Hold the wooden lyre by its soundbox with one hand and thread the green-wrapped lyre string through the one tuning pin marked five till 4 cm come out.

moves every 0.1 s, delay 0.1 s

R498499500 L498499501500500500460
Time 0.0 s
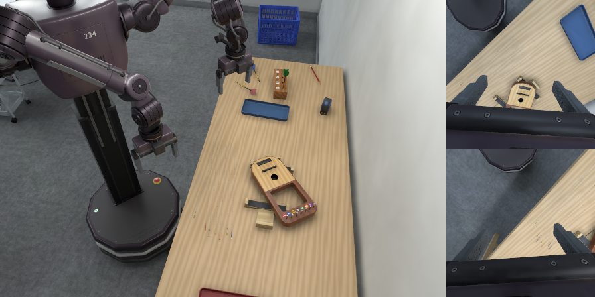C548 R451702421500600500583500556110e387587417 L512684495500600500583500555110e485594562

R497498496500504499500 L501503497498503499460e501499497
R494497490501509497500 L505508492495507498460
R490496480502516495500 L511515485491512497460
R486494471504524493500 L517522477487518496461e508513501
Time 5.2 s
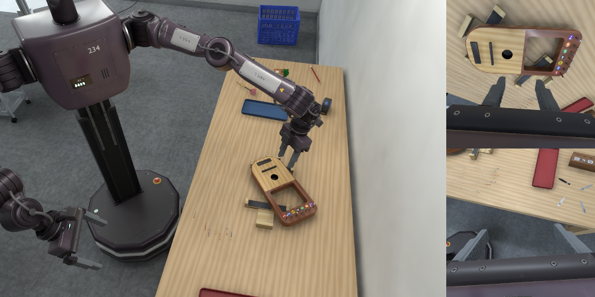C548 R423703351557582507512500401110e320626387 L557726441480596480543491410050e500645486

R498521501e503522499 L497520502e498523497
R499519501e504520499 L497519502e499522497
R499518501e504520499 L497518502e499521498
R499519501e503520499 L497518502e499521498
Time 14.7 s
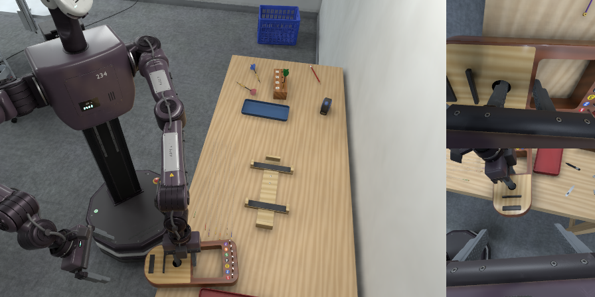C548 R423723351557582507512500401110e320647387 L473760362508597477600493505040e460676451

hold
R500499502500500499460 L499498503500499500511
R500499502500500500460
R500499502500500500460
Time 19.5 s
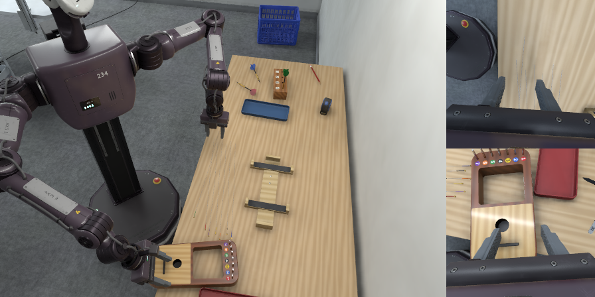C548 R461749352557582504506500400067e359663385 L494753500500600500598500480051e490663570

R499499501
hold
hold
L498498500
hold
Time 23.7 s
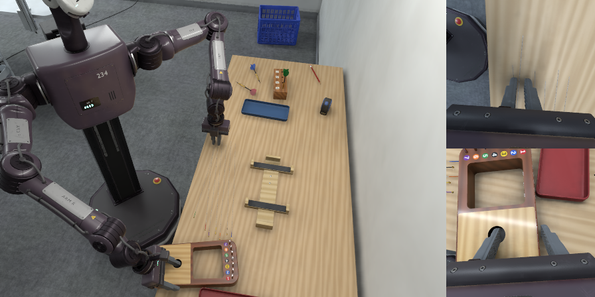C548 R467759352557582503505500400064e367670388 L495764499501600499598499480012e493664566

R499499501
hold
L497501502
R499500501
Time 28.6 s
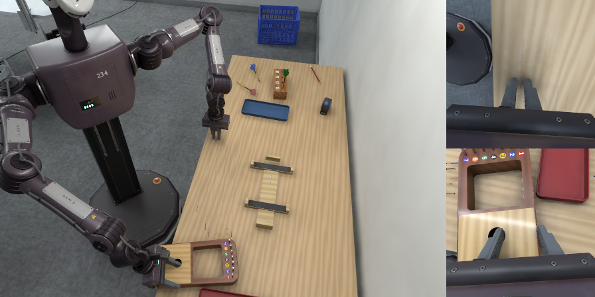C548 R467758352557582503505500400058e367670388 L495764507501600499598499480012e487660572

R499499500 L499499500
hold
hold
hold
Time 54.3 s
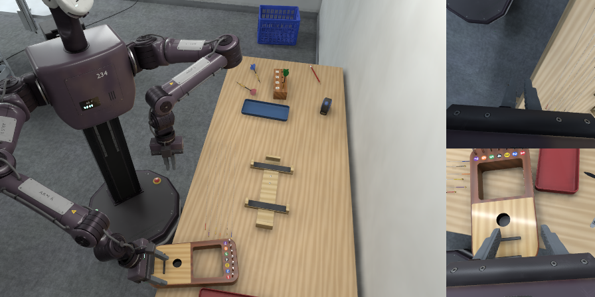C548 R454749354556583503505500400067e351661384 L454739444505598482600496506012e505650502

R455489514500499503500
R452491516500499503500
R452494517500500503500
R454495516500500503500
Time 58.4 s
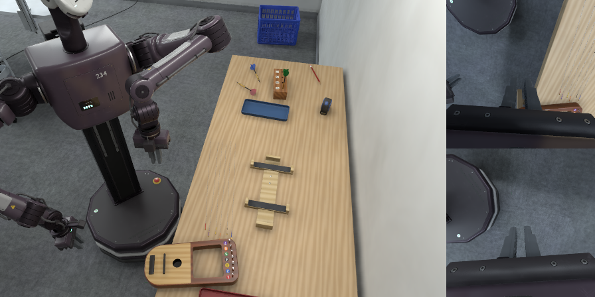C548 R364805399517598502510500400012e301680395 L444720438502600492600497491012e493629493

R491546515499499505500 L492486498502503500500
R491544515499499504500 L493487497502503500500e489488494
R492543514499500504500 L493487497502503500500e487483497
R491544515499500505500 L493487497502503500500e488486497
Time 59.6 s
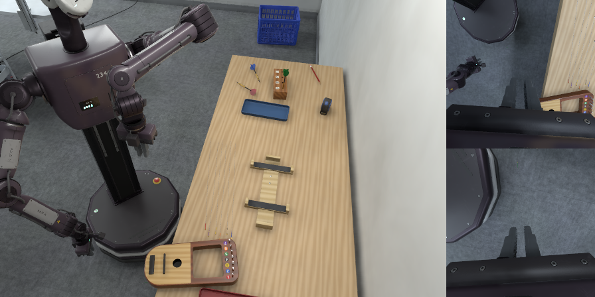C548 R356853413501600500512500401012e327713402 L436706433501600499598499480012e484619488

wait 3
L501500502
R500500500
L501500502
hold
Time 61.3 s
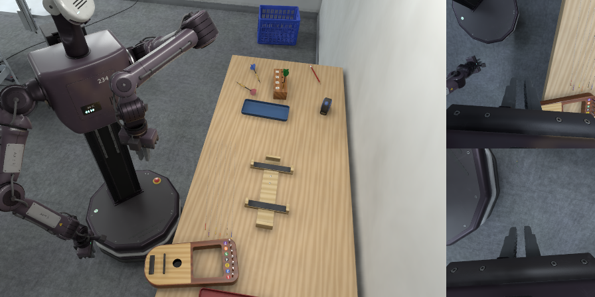C548 R356860413501600500512500401012e328722403 L436714434501600499598499480012e484627489

R500524501e503524503 L501524502e501523498
R500522500e503523502 L500523502e501522498
R500518500e501520500 L500519502e500520499
R500519500e501520500 L500519501e500520499
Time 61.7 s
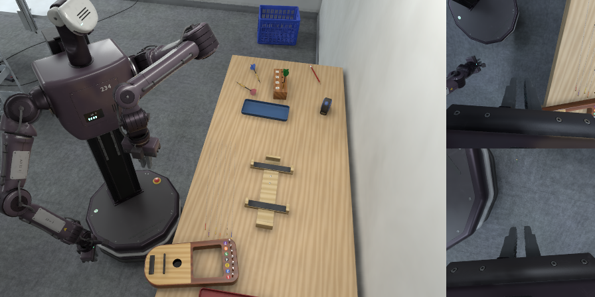C548 R356870413501600500512500401012e329731403 L436724434501600499598499480012e484636488

R500519500e501521500 L500519501e500520499
R500519501e501521500 L500520501e500520499
R500518500e500520499 L500518502e500520500
R500519500e500520500 L500519502e500521500
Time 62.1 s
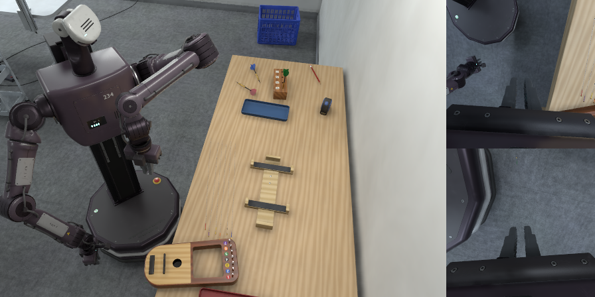C548 R356879413501600500512500401012e329740403 L436733433501600499598499480012e484645488

R500520500e501521500 L500520501e500521499
R500521501e502522501 L500521501e500521499
R500520501e501521500 L500520501e500521499
R500518501e500520499 L500519501e500520500
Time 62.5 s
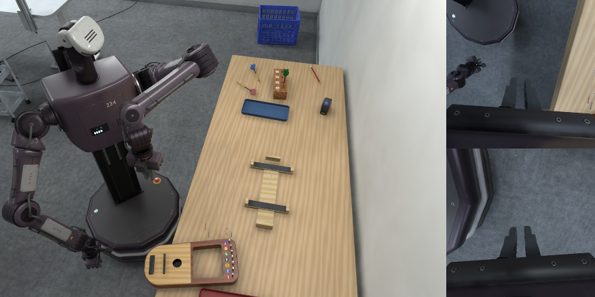C548 R356889413501600500512500401012e329749403 L436742434501600499598499480012e484654488

R500519500e501521500 L500520502e500521499
R500520500e501521501 L500520502e500521499
R500519501e501521501 L500519501e500521499
R500518500e501520500 L501519501e500520499
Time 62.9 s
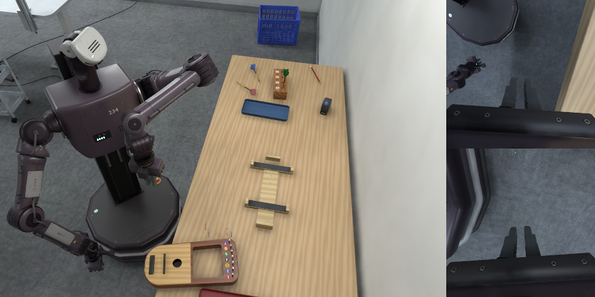C548 R356897413501600500512500401012e329758403 L436751434501600499598499480012e484663488

R500518500e501520500 L500519501e500520499
R500519500e501520500 L500519501e500520499
R500519501e501520500 L500518501e500520500
R500519500e500520500 L500518501e500520500
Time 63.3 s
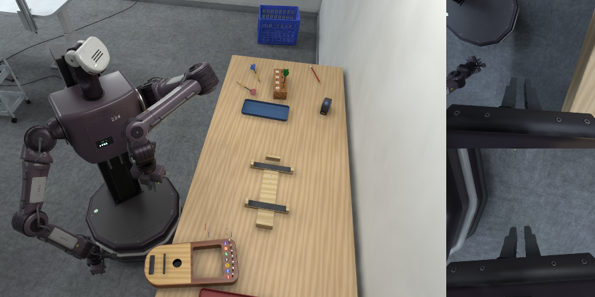C548 R356906413501600500512500401012e329767403 L436759434501600499598499480012e484672488

R500518500e500520500 L500518501e499520500
R500518500e500520500 L500519501e499520500
R500520500e501521500 L500520501e500521499
R500521501e501522501 L500521501e500522499
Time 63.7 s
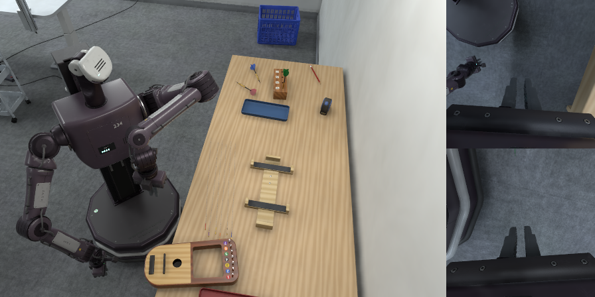C548 R356914413501600500512500401012e329775403 L436768434501600499598499480012e484680488

R500519501e500521500 L500520501e500521499
R500519500e501520500 L500520502e500521499
R500520500e501521501 L500520501e500521499
R500520500e501521501 L500520501e500521499
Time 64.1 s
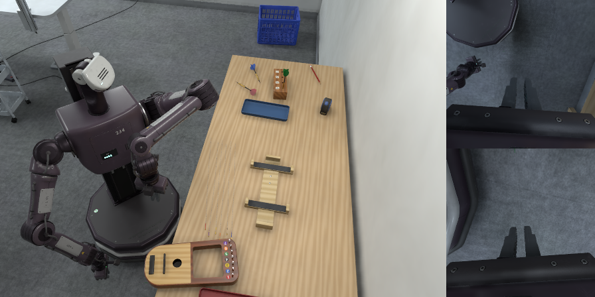C548 R356924413501600500512500401012e329785403 L436777434501600499598499480012e484689488

R500519500e501520500 L500519501e500520500
R500518500e500520500 L500519501e500520500
R500517500e500519500 L500518501e500520500
R499518500e501520500 L500518501e500520500
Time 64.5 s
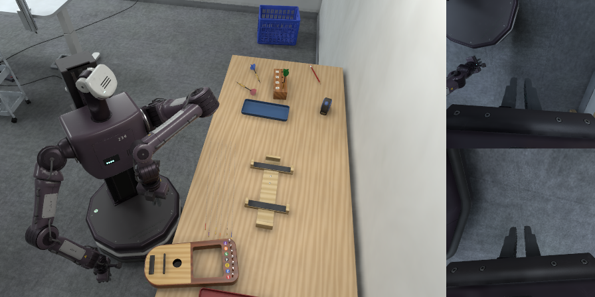C548 R356932413501600500512500401012e329793403 L436786434501600499598499480012e484698488

R500520500e501521501 L500519501e500520499
R501519500e501521500 L500519501e500520500
R500519501e501521500 L500520501e500521499
R499519500e501521500 L500520501e500521499
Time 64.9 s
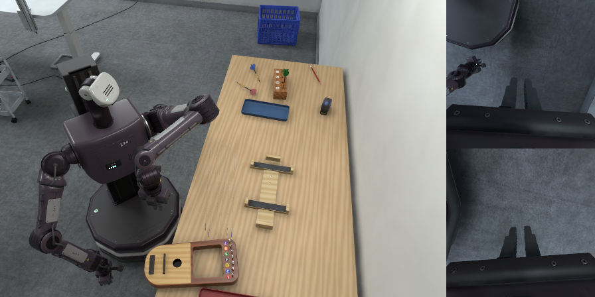C548 R356941413501600500512500401012e329802403 L436794434501600499598499480012e484707488

R500518500e500520500 L500518501e500519500
R501515500e498517498 L500515501e499518501
R500511500e497514497 L500511501e499516502
R500507500e499510498 L501508501e499511501
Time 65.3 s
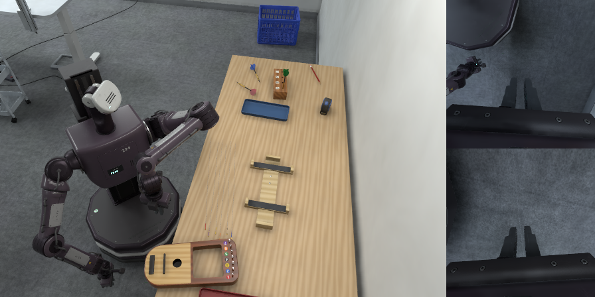C548 R356949413501600500512500401012e328809402 L436802434501600499598499480012e484715489

R500505500e501506500 L500505501e500506500
Re502503501 L500502501
hold
hold
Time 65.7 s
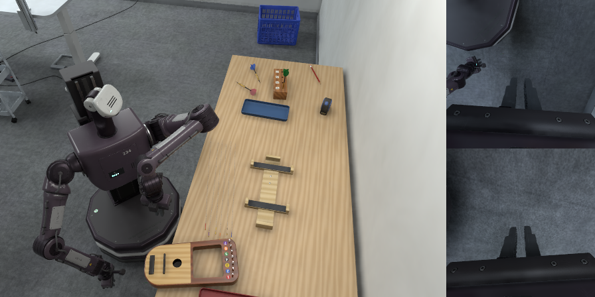C548 R356950413501600500512500401012e328810402 L437804434501600499598499480012e484716489

hold
R499504501500500501500
R498510502
R498515502
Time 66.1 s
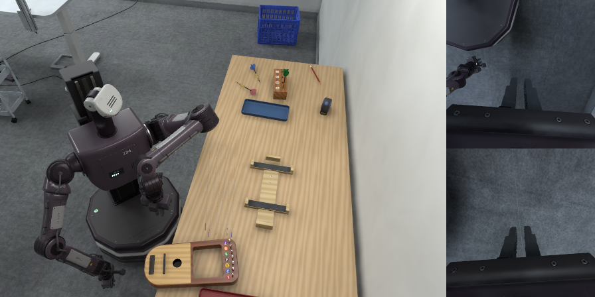C548 R355953413500600500512500401012e329812404 L437804434501600499598499480012e484716489

R498518501
R498519501
R499518501
R499513501
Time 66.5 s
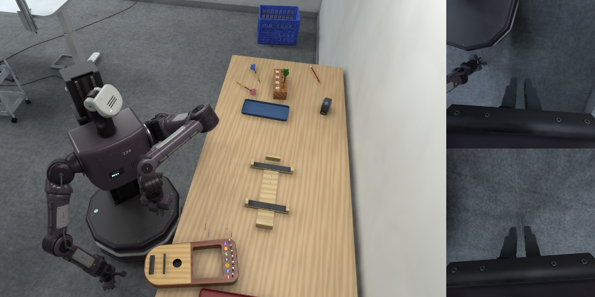C548 R354961414500600500512500401012e333819410 L437804434501600499598499480012e484716489

R500507500
hold
hold
hold
hold
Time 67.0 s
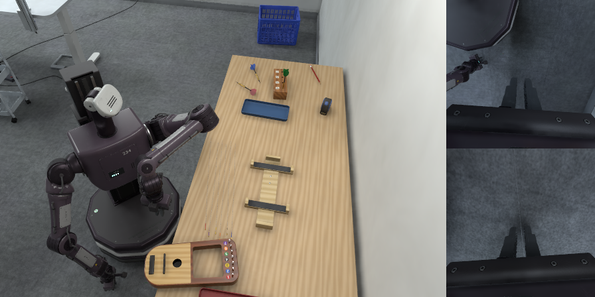C548 R355963414500600500512500401012e335820411 L437804434501600499598499480012e484716489

R500501500
R500503499499501500500
R500504500
R499504500
R499503500
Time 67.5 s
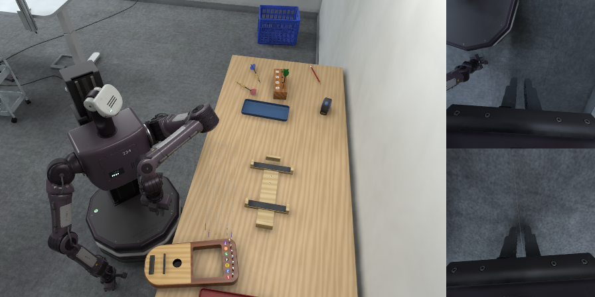C548 R355964414500600500511500401012e335822413 L437804434501600499598499480012e484716489

R500499500
hold
hold
hold
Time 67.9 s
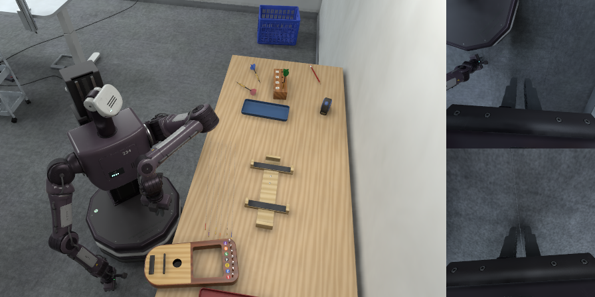C548 R355964414500600499511499401012e335821413 L437804434501600499598499480012e484716489

hold
hold
R499500500
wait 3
R500500500
R500500500500500500497
hold
R500501500
R500501500500500500497
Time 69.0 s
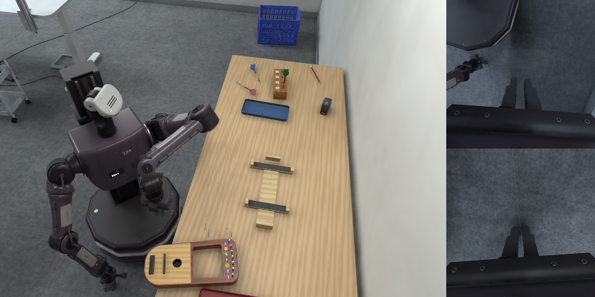C548 R354964414500600500511500401008e335822413 L437804434501600499598499480012e484716489

hold
hold
hold
hold
R500501500500500500496
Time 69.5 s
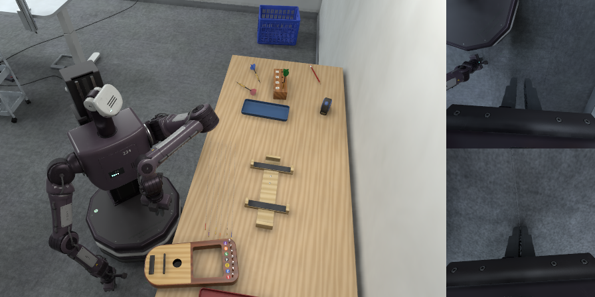C548 R354964414500600500511500401002e335822413 L437804434501600499598499480012e484716489

hold
hold
R500501501500500500509
hold
hold
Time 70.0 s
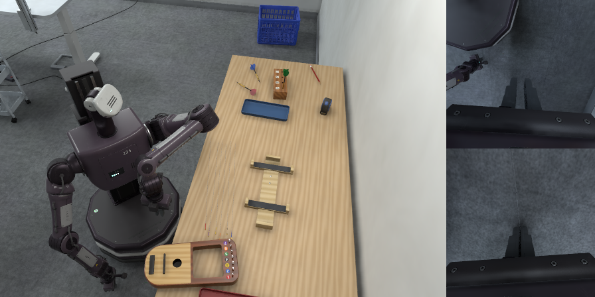C548 R354964414500600500511500401001e336822413 L437804434501600499598499480012e484716489

hold
hold
hold
hold
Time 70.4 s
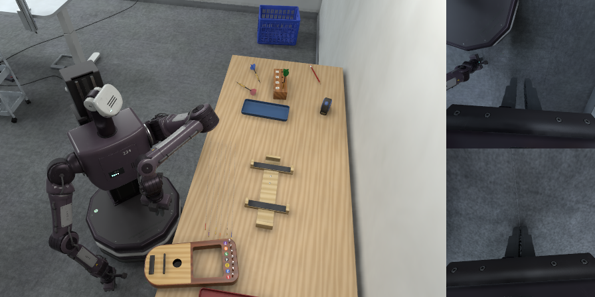C548 R354964414500600500511500401002e335822413 L437804434501600499598499480012e484716489

R500498500
R500495500
R500489500
R500484500
R501481499
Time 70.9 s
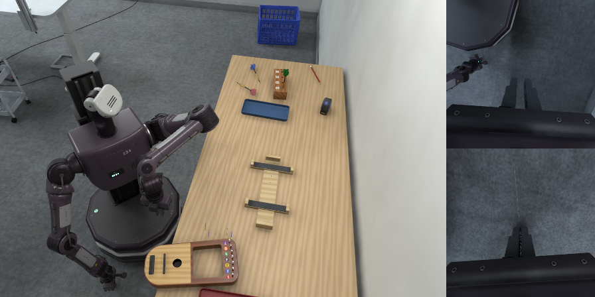C548 R354961414500600500511500401002e333818409 L437804434501600499598499480012e484716489

R500479500
R500477500
R500477500
R500481500
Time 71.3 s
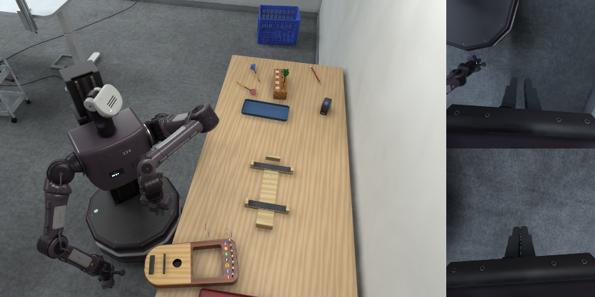C548 R355952414500600500511500401002e327811403 L437804434501600499598499480012e484716489

R500487500
R500493500
hold
hold
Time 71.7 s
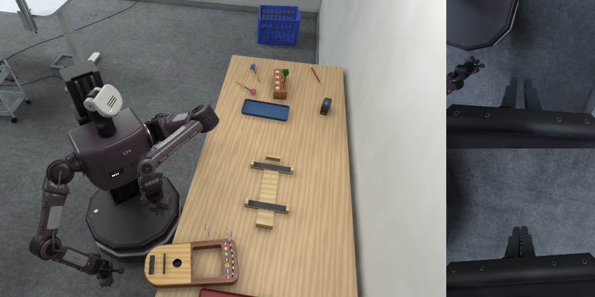C548 R354947414500600500511500401002e326808401 L437804434501600499598499480012e484716489

R500499500
hold
hold
hold
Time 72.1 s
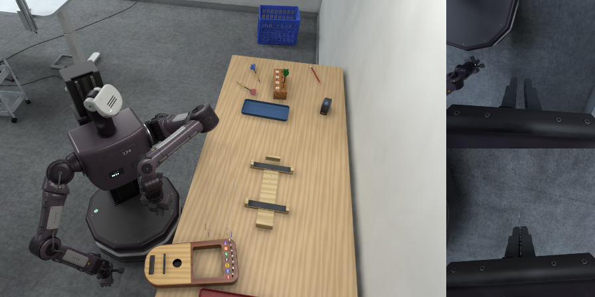C548 R354947414500600500511500401002e325808401 L437804434501600499598499480012e484716489

hold
L500499501
R500498500 L500497501
R500494500e501495500 L500494501e500495499
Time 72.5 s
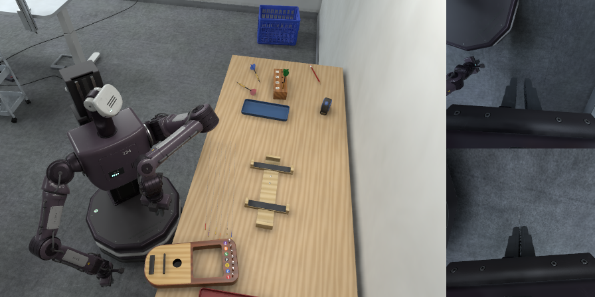C548 R354947414500600500511500401002e325808401 L437804434501600499598499480012e484716489

R500489500e502490501 L500490501e500490499
R500486500e502487501 L500487501e500486499
R500484501e501485501 L500484501e500484499
R500480501e500481500 L500479501e500481499
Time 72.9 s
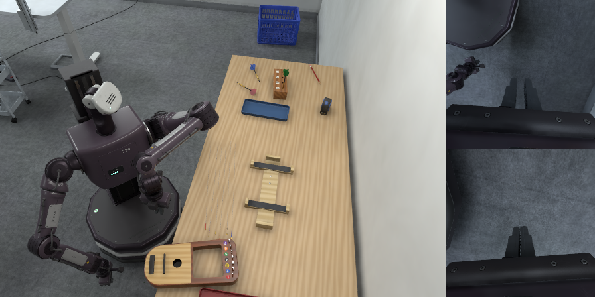C548 R354942414500600500511500401002e326802401 L437799434501600499598499480012e484710489

R500476500e499478499 L500476501e500479500
R500472500e498475497 L500473501e499478501
R500476500e499478499 L500476501e500479500
R500478500e500480500 L500478501e500480499
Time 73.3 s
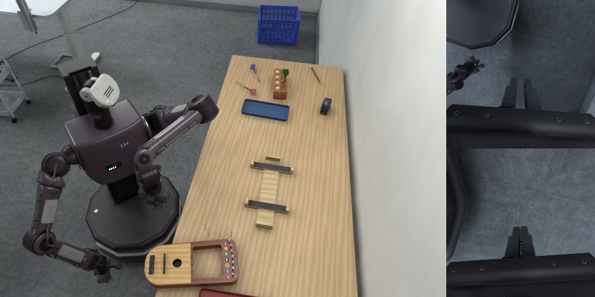C548 R354931414500600500511500401002e325792400 L436788434501600499598499480012e484700489

R500479500e501480500 L500480501e500480499
R500479500e501480500 L500480501e500480499
R500479501e501480500 L500479501e500480499
R500480501e501481501 L500480501e500480499
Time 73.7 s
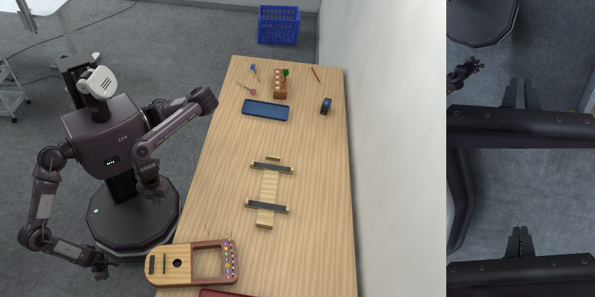C548 R354922414500600500511500401002e325783400 L437779434501600499598499480012e484691489

R500479500e501481501 L500479501e500480499
R500478500e501479500 L500478501e500479499
R500479500e501480500 L500479501e500480499
R500480500e501481501 L500481501e500481499
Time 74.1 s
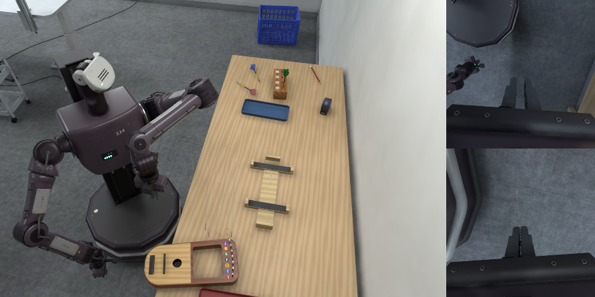C548 R354913414500600500511500401002e325774400 L436770434501600499598499480012e484682489

R500479501e500480500 L500479501e500480499
R500479501e501480500 L500479501e500480500
R500480500e501481500 L500480501e500481500
R501480500e501481500 L501481501e500481499
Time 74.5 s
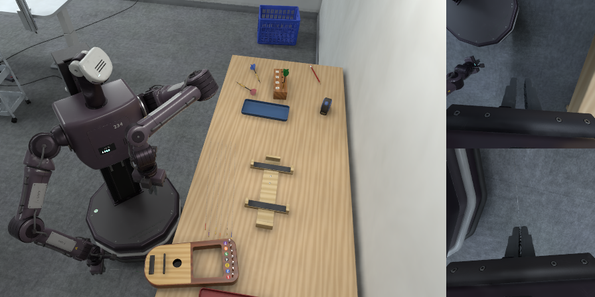C548 R354904414500600500511500401002e325765400 L436761434501600499598499480012e484673489

R500479500e500480500 L500479501e500480499
R500479500e501480500 L500479501e500480499
R500479501e501480500 L500479502e500480499
R500478501e501480500 L500479502e500480499
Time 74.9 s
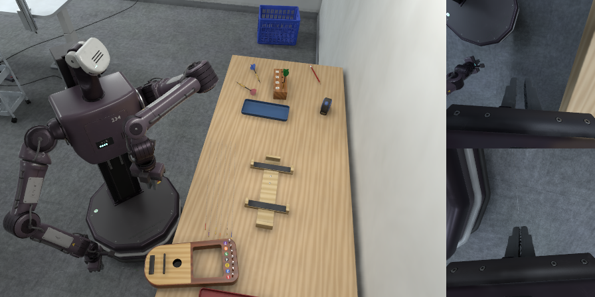C548 R354896414500600500511500401002e325756400 L437752434501600499598499480012e484664489

R500478500e500479500 L500478501e500480499
R500479500e501480500 L500479501e500480499
R500480501e501481501 L500480501e500480499
R500479500e501480500 L500479501e500480499
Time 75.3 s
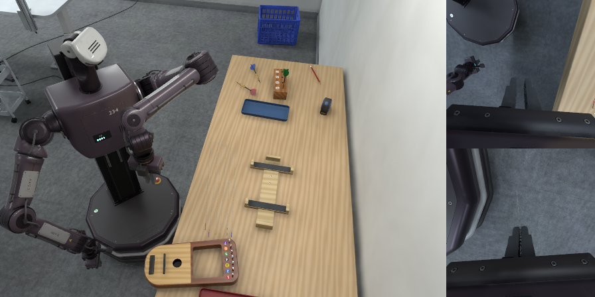C548 R354886414500600500511500401002e325747400 L436743434501600499598499480012e484655489

R500478500e501480500 L500479501e500480499
R500479501e501480500 L500480502e500480499
R500480501e501481501 L500480502e500480499
R500479501e501480500 L500479501e500480499
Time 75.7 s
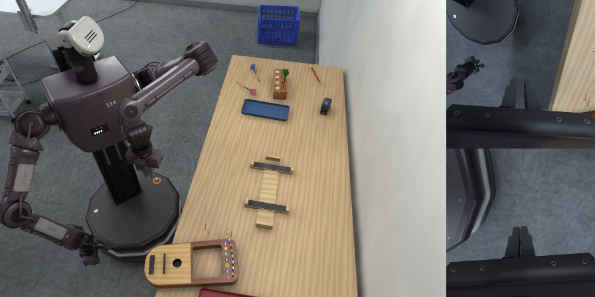C548 R354877414500600500511500401002e325738400 L436734434501600499598499480012e484646489

R500479500e501480500 L500479501e500480499
R500482500e502482502 L500482501e500481498
R500486501e504485503 L501486501e501483497
R501490501e503490502 L501490502e501489498
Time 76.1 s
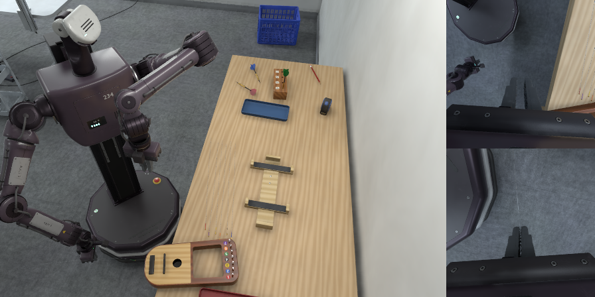C548 R354869414500600500511500401002e325730401 L436726434501600499598499480012e484638489

R500493500e501494500 L500494502e500494499
hold
hold
hold
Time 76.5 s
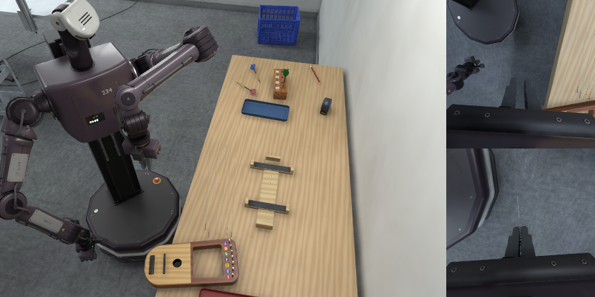C548 R354867414500600500511500401002e326728401 L436724434501600499598499480012e484636489

hold
hold
hold
hold
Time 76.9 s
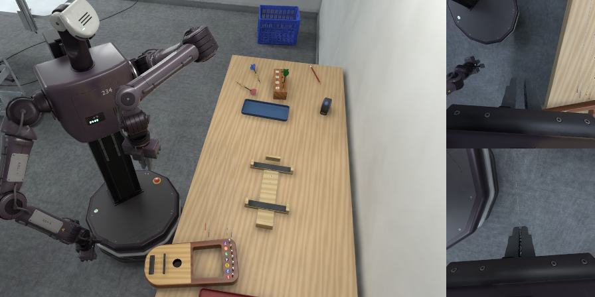C548 R354867414500600500511500401002e326728401 L436724434501600499598499480012e484636489

R502489497499502500500 L502499502
R505478493499505500500 L504499503
R507467488500508500500 L507499505
R509458485500510500500 L509499506e502496509
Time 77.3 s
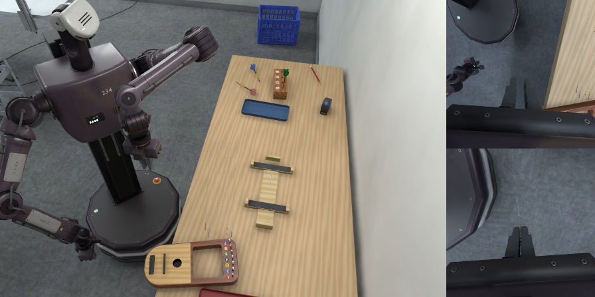C548 R356861411500600499506499400002e322723398 L438724434501600499598499480012e485636490

R511452483500512500500 L510499506e500493511
R512450483500512500500 L510499506e501495510
R511451483500512500500 L509499506e503498509
R511453483500512501500 L509500506e504500508
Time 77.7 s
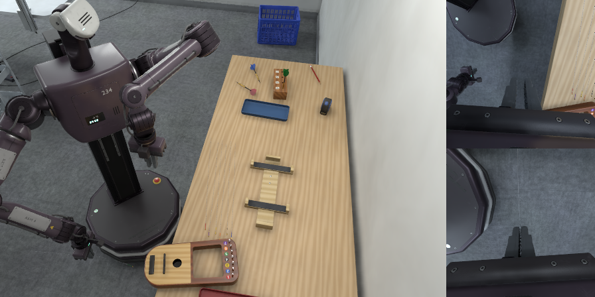C548 R361840404501600499488499401002e313710394 L442724436501600499598499480012e486634495

R511452483501512501500 L510500506
R511450483501512500500 L511499506
R510451483500512500500 L510499507
R510453484500512501500 L509499506
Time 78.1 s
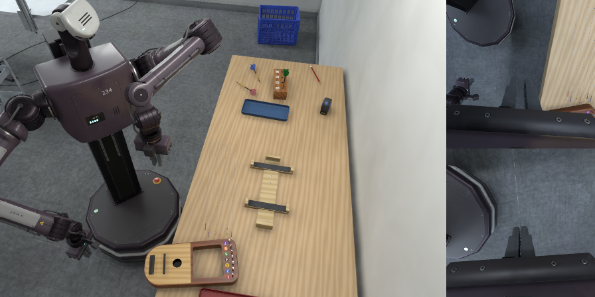C548 R366819396501600500470500405002e307700393 L446724438501600499598499480012e488635499

R511454484500511501500 L509499505500500501500
R512454484500512501500 L509500505
R514453485500513501500 L510500505
R516451487500514500500e507484494 L510500504501500500500
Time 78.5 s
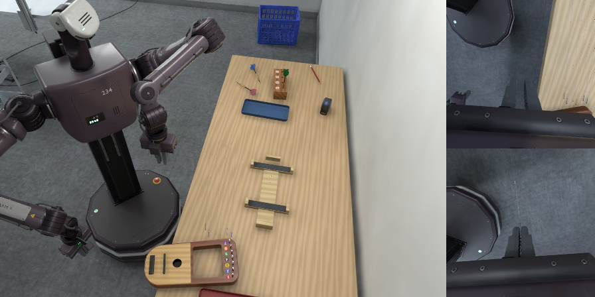C548 R371799389500600500453500412002e306694392 L450724440500600499598500480012e490636502

R518453490500514500500e509485493 L510500504
R520456492500514500500e514487492 L510499503
R523456494500516500500e521479489 L510499503500500501500
R526455495500517500500e525471488 L510500503e503504504
